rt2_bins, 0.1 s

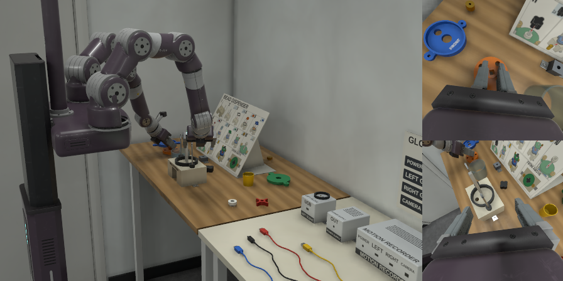R 458 57 185, 25 72 -64, 94 -33 -1, 94. L 504 498 42, 66 23 -72, 33 -95 -1, 22. Base. Camera -287 -1708 803, 39 87 -30, 91 -41 0

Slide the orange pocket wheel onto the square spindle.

0 128 128 128 128 128 128 0 127 121 141 128 128 124 222 128 128 128
